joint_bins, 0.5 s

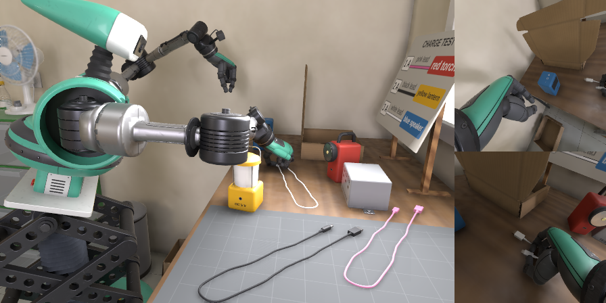R joints 107 35 -94 98 -130 62 -81, 653 -32 -4, 10 37 -93, 96 -29 -1, 2, tips 18 34 106, 18 57 107, 6 45 63, -10 43 56, -22 42 51. L joints 145 54 -94 111 84 -92 78, 551 186 241, 3 -11 -99, -93 -36 1, 0, tips 15 -37 124, 16 -56 125, 6 -43 75, -10 -41 66, -22 -39 60. Torso joints 103. Base. Camera 183 -909 351, 30 91 -29, 95 -32 -1

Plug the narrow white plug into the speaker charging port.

134 129 132 130 135 134 124 0 128 125 130 127 131 130 128 128 127 128 128 128 128 128 127 128 128 128 128 128 128 128 0 128 128 128 128 128 128 128 128 128 128 128 128 128 128 128 128 128 128 128
